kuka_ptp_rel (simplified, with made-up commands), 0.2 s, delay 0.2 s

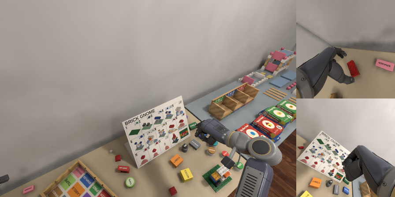R joints 27 5 14 116 54 -86 -53, 443 -276 335, 39 18 -90, 81 39 43, 0, tips 22 44 80, 18 48 125, 6 44 74, -10 40 66, -22 39 60. L joints -95 -43 96 49 13 -41 62, 383 639 58, 0 0 -100, -36 -93 0, 81, tips 15 1 124, 24 -95 125, 6 -95 125, -10 -40 66, -21 -39 60. Torso joints 742. Base. Camera 117 -11 852, 75 -12 -65, -15 -99 0

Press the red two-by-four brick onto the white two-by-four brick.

L: PTP_REL {A1 -0.01, A2 -0.01, A3 -0.02, A4 -0.02, A5 0.19, A6 -0.05, A7 -0.10}
L: GRIP(80.8)
